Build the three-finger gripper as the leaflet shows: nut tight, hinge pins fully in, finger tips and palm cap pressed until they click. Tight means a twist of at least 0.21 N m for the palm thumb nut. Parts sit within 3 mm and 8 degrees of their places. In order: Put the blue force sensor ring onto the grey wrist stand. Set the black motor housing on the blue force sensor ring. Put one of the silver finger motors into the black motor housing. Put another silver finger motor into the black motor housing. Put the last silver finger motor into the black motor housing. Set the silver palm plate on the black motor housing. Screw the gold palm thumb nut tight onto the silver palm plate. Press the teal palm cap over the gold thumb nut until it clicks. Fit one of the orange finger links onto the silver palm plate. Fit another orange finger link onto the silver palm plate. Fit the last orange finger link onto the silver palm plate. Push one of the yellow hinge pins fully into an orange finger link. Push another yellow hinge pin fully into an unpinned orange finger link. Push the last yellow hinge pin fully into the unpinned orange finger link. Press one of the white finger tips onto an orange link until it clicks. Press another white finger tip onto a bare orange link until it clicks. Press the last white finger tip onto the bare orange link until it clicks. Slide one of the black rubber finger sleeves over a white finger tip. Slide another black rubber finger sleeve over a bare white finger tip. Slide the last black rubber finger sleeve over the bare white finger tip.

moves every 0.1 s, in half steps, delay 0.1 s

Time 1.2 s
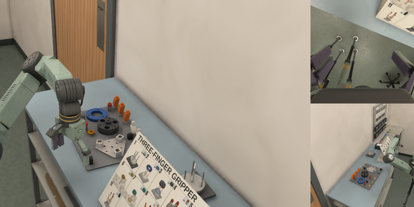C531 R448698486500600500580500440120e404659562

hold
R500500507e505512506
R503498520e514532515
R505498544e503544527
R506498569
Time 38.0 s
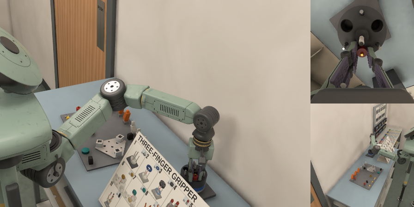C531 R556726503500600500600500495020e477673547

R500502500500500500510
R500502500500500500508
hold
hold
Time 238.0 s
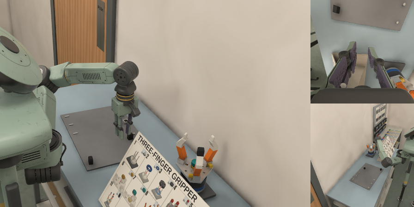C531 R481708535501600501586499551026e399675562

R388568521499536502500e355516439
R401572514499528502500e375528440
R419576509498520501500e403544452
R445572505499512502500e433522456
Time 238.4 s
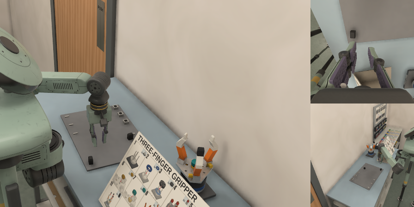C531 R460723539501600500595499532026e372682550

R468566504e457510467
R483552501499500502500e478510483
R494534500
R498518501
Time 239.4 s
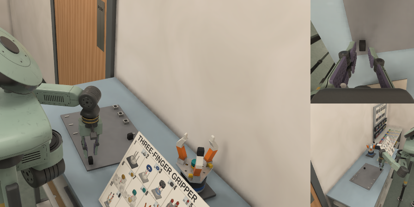C531 R455735539500600500595500530026e366685546

R500536500
R500542500
R501534498
R500522500
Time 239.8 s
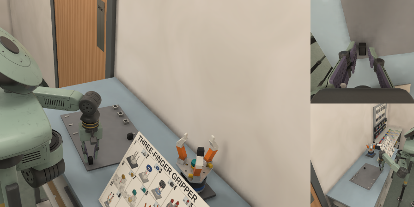C531 R455743539500600500595500530026e365689547

R500510500
hold
hold
R500500500500500500481
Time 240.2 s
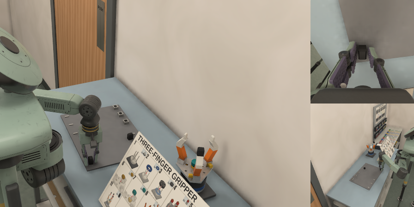C531 R455744539500600500595500530026e365689547

hold
R500502500
hold
hold
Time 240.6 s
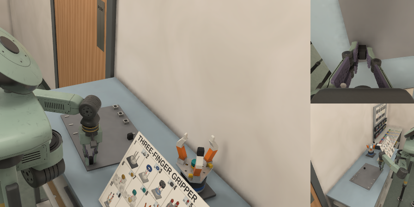C531 R455745539500600500595500530016e365689547

hold
hold
hold
R502488501
R506472502
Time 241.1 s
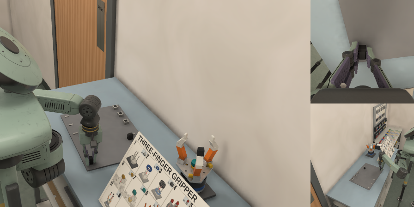C531 R455744539500600500595500530015e365689547

R518448503
R538430504
R571422507500498500500
R601422511500496500500e604426544
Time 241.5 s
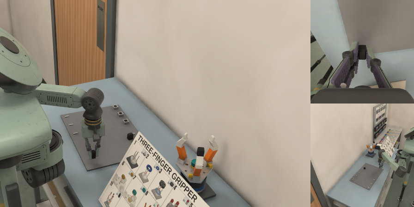C531 R461732540500600500595500530015e375680551

R617432512500496500500
R624438510501494498500e631458545
R627442506501494498500e636480542
R628444504501494498500e634474525
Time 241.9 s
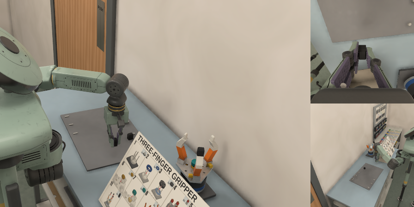C531 R486718542500600500594500534015e402670561

R626444502501494498500e632476512
R627442500502494499500e637490509
R629444499502494499500e636488496
R628446494502492499500
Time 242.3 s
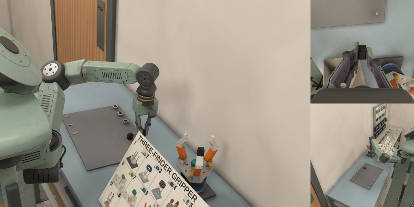C531 R512706542499600499593501538015e431666562

R624444487501492498500
R626444481501494496500
R625444475503494497500
R624444466502494499500
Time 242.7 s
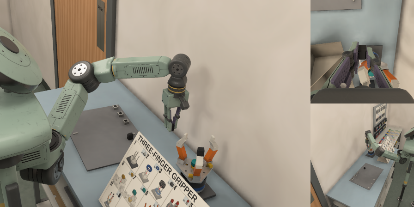C531 R539694539500600499591501542015e458661552

R613446453502494499500
R601448443
R579458439503496497500
R560468440
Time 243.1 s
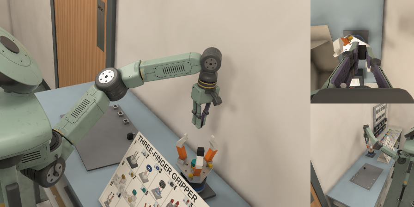C531 R561682528499600499589501545015e481658533

R539492451
R522514467
R509526484
R502524494
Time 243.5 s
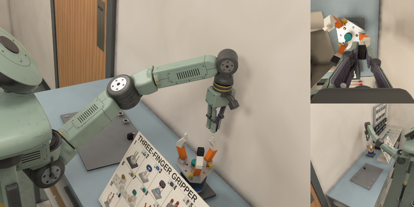C531 R568682519500600500589499546015e486659527

hold
R500504500
hold
hold
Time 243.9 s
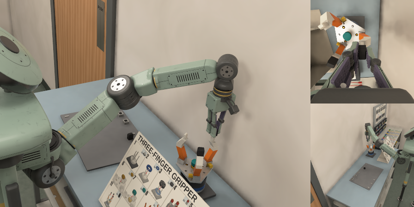C531 R568684519501600500589499546015e486659529

hold
R500504500
R500510500500498500500
R499512502
R500514500
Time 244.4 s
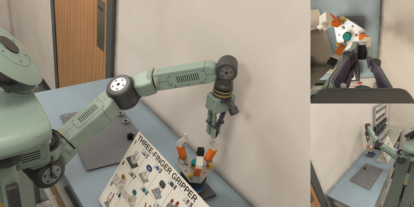C531 R568686519501600500588499547015e485660530

R500520500
R500526500
R500526500
R500518500
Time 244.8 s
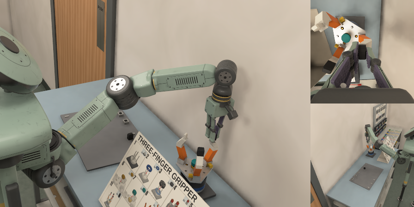C531 R568691519501600500588499547015e485662532

R500510500
hold
hold
R502504501500500500510
R502504501500500500507
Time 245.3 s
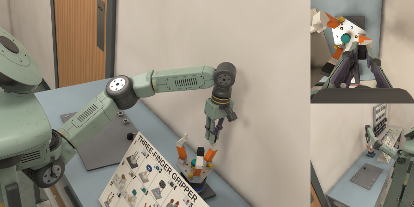C531 R568692519501600500588499547016e484662533

R500502500
hold
R500492500
R500482500
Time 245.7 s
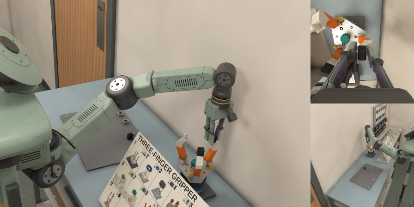C531 R568692519501600500588499547023e484662533

R498468501
R492452506
R476460520500500500508
R454486539
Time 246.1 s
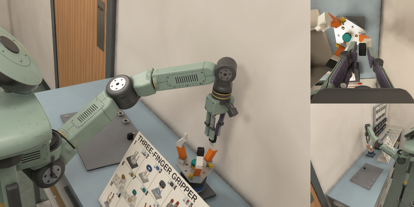C531 R567684520501600500588499547023e484659531

R433516560
R418538573
R410552579499498502500
R408556578
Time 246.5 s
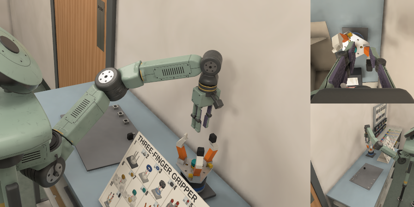C531 R552689533501600500588499547031e466660547

R407558580499498502500
R407558580e396522554
R407556580498498501500
R407556580
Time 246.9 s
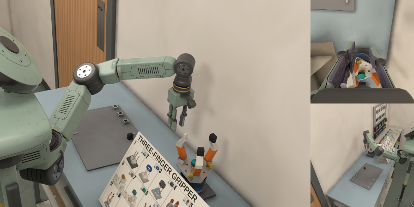C531 R533701549501600501588499548031e443665559

R407558582499498502500
R407558582
R405556579499498502500
R408554578
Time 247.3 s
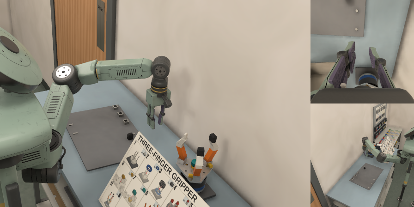C531 R513713566501600500587499549031e422673565

R413558575
R426562565500498500500
R445560547
R464558532
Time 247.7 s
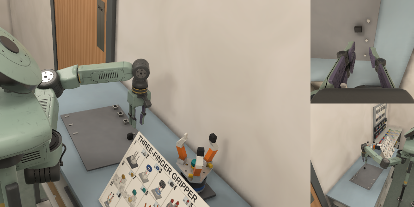C531 R496725581501600499586499551031e407682566

R483548516
R495534505
R498520499
hold
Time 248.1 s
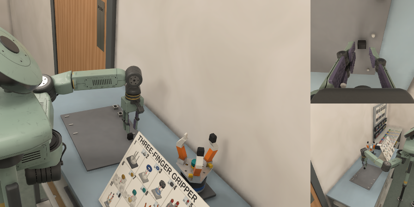C531 R493734584501600500586500551031e404685567

hold
hold
hold
R500510500
R500522500500498500500
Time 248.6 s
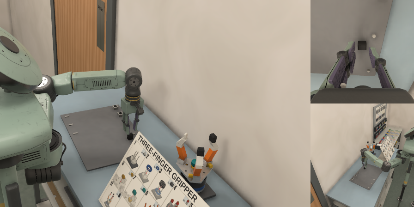C531 R493735584501600500586500551031e404686567

R500536500
R500540500
R500534500
R500524500
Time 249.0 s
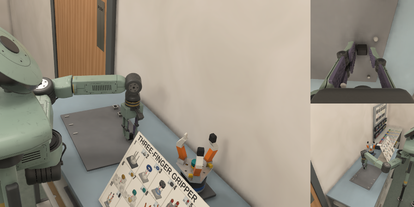C531 R493743584501600500586500551031e404689567

hold
hold
hold
R500500500500500500480
hold
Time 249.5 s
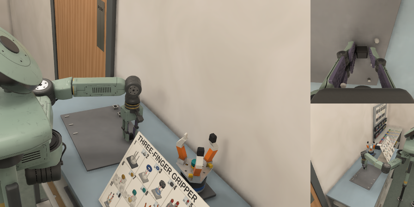C531 R493744584501600500586500551031e404690567

R500502500
hold
hold
hold
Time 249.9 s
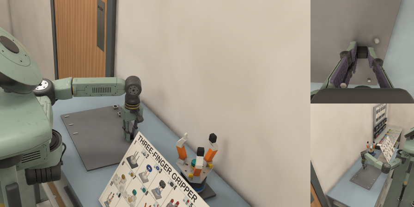C531 R493744584501600500586500551022e404690567

hold
hold
R500488500
R502472499
R510446488500498500500
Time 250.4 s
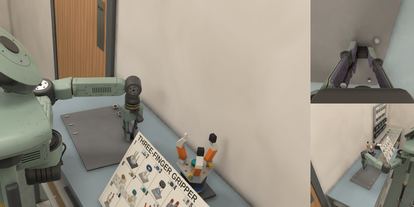C531 R493743584501600500586500551021e404689567

R519428476500496500500
R535410456502492501500
R549404437499490502500
R561410423499486502500
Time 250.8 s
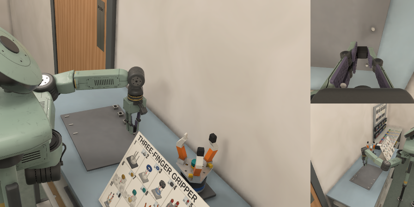C531 R498727577501600501584499555021e411679566

R569416417500482500500
R570422414500480500500
R570422412498478499500
R570424412498478499500e583460477
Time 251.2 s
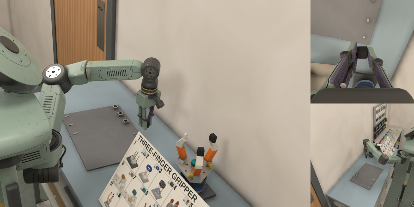C531 R512709559500600500576500565021e426667562

R570426412501478498500e588468475
R570426412500478500500e588464466
R570426412500478500500e595474464
R569428415501482498500e594476460
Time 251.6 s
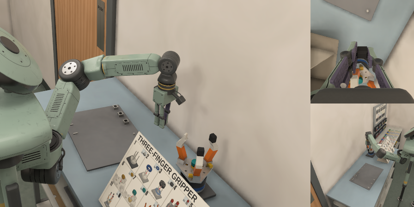C531 R527693541500600500564500577021e446660556

R563436422501484498500
R554448432500486500500
R545464442500490500500
R535494458e540500476
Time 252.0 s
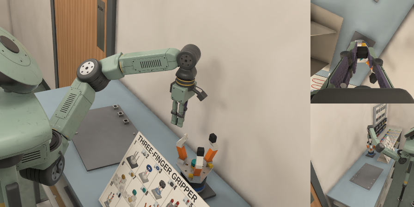C531 R540680525499600500555500584021e461654545

R522518473501498498500
R511528489
R505522497
R500512500
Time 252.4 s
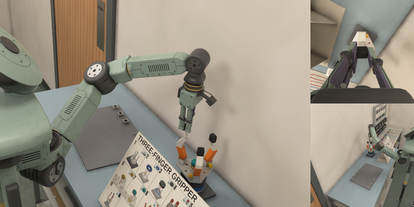C531 R544683520500600501553499585021e464656545

hold
hold
R500506500
R500512500
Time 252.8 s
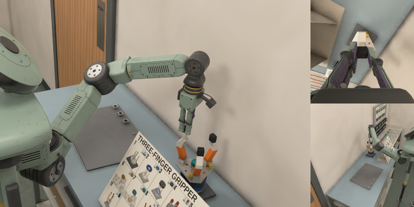C531 R544684520500600500553499585021e464656546

R500514500
R500514500500502500500
R500520500
R500526500
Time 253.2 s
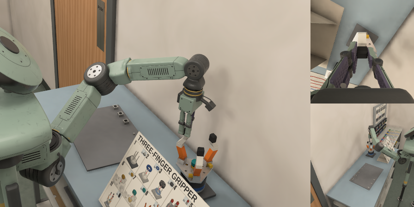C531 R544688520500600501554499584021e463658547

R500524500
R500518500
R500510500
hold
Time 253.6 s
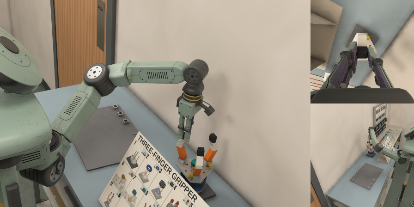C531 R544692520500600501554499584022e463659548

hold
R500504500500500500510
R500504500500500500507
hold
hold
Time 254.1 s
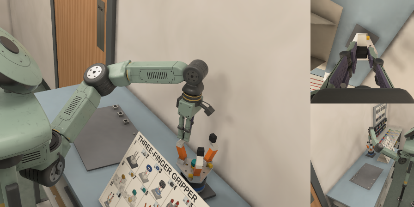C531 R544692520501600501554499584028e463659548

R500498500
R500488500
R498472501
R495452505
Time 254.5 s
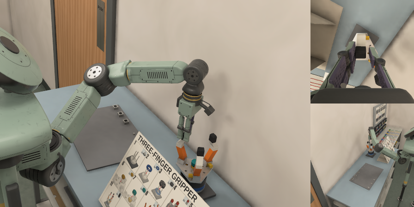C531 R544690520500600501554499584029e463658547

R484452514500500500540
R465464530500500500540
R448486544500500500540
R439504549499500502537
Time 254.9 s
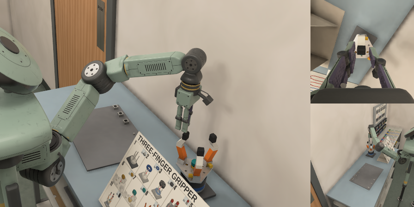C531 R539681524501600500554499584036e457656549

R441512548
R452512539
R468510526500500500500
R479508517
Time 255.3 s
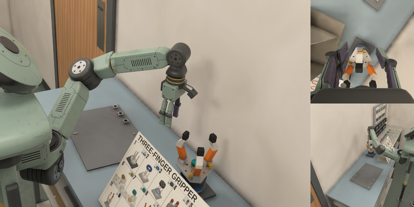C531 R527684533500600500554500584069e446658554

R489504509
R495502505
hold
R500500500
